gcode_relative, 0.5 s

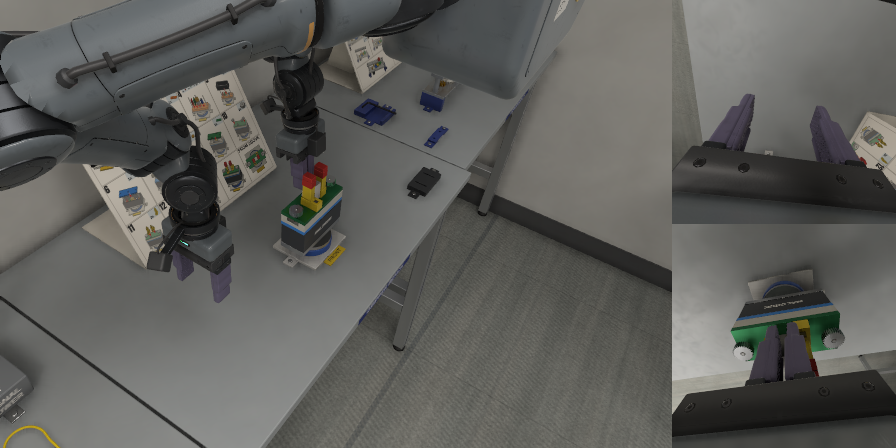R 270 -2 161, -10 0 -99, 0 -100 0, 10. L 243 312 173, 0 0 -100, 100 0 0, 65. Base. Camera -190 706 858, 34 -64 -69, -84 -54 8

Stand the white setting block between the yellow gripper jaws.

T1 G91 G1 X6.6 Y0.4 Z-0.3 A0.0 B0.0 C0.0 S9.8
